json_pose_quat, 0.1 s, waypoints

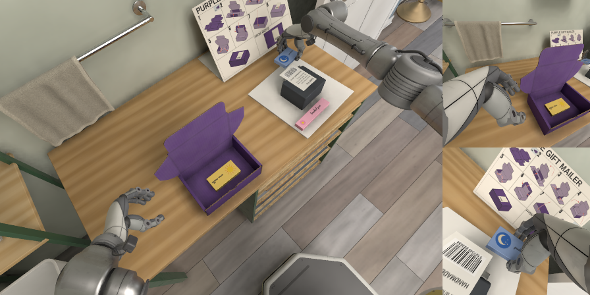R 844 -501 878, -1 0 -100, 99 15 -1, 54, tips 13 17 134, 25 86 135, 6 87 135, -11 86 132. L 623 233 1004, -4 -57 -82, -100 7 0, 49, tips 13 -18 134, 25 -83 135, 7 -84 135, -11 -85 132. Base. Camera 365 145 1627, 40 -21 -89, -62 -78 -9
{"right": {"position": [0.844, -0.501, 0.878], "rotation": [0.001, -0.653, -0.758, 0.003], "gripper": 0.054, "thumb": [0.013, 0.017, 0.134], "index": [0.025, 0.086, 0.135], "middle": [0.006, 0.087, 0.135], "ring": [-0.011, 0.086, 0.132]}, "left": {"position": [0.623, 0.233, 1.004], "rotation": [0.220, 0.651, -0.697, 0.205], "gripper": 0.049, "thumb": [0.013, -0.018, 0.134], "index": [0.025, -0.083, 0.135], "middle": [0.007, -0.084, 0.135], "ring": [-0.011, -0.085, 0.132]}, "base": [0.000, 0.000, 0.000]}

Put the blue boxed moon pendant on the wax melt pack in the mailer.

{"right": {"position": [0.843, -0.502, 0.914], "rotation": [0.001, -0.656, -0.754, 0.003], "gripper": 0.039, "thumb": [0.014, 0.031, 0.132], "index": [0.024, 0.078, 0.134], "middle": [0.006, 0.083, 0.135], "ring": [-0.011, 0.084, 0.131]}, "left": {"position": [0.623, 0.234, 1.004], "rotation": [0.219, 0.651, -0.697, 0.205], "index": [0.025, -0.082, 0.135]}}
